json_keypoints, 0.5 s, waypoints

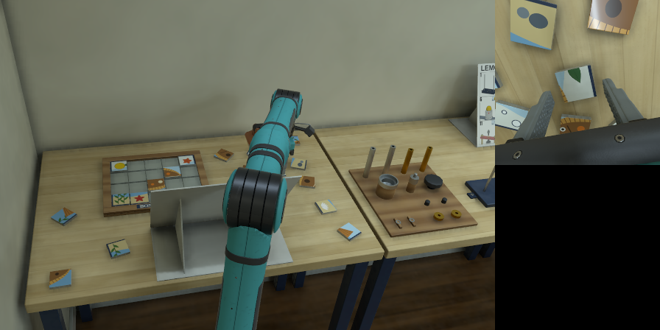R 773 -183 42, 0 0 -100, -98 -21 0, 65. Base. Camera -489 56 1010, 79 -9 -61, -6 -100 7
{"arm": {"points": [772.0, -183.1, 162.0, 813.9, -174.1, 42.2, 731.2, -192.0, 41.8]}, "base": [0.0, 0.0, 0.000]}

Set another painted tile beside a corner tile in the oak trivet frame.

{"arm": {"points": [772.6, -181.0, 137.0, 814.3, -171.5, 17.2, 731.7, -190.2, 16.8]}}
